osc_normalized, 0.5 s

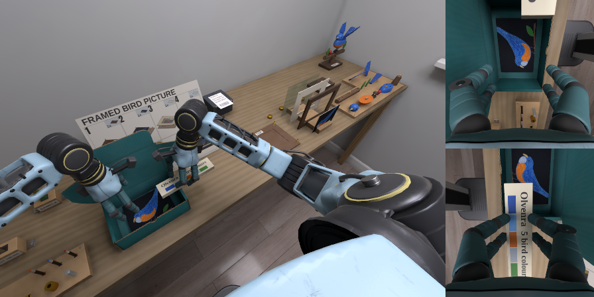R 466 -124 141, -1 32 -95, 100 1 0, 26, tips 19 -22 129, 19 20 129, -19 27 131, -19 -28 131. L 487 40 150, 1 -11 -99, -100 -1 -1, 83, tips 19 50 132, 19 -49 131, -19 -50 131, -19 50 131. Base. Head -34 49. Camera 119 -46 657, 54 -37 -75, -56 -83 0

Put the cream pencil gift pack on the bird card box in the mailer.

[0.083, 0.657, -0.067, 0.000, 0.000, 0.000, 0.80, 0.000, 0.000, 0.000, 0.000, 0.000, 0.000, 0.000, 0.000, 0.000, 0.000, 0.000, 0.000, 0.301, 0.410, 0.486, -0.691, -0.007, -0.001, 0.26, 0.000, -0.120, 0.003, 0.000, 0.115, 0.003, 0.000, 0.117, 0.003, 0.000, -0.116, 0.003, 0.000, 0.000, 0.000, 0.000, 0.000]
